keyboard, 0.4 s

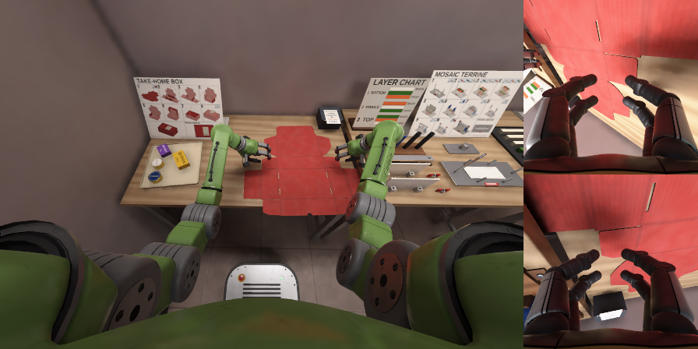R 390 663 526, -17 93 34, -98 -17 -2, 30, tips 18 -23 146, 18 23 147, -18 23 147, -18 -23 147. L 8 651 518, 61 76 21, -79 59 15, 39, tips 18 28 146, 18 -28 147, -18 -28 147, -18 28 147. Base. Head 0 57. Camera 726, 0 84 54, 100 0 0

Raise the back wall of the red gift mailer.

R> f11 s1 x1 L> f11 s2 x1
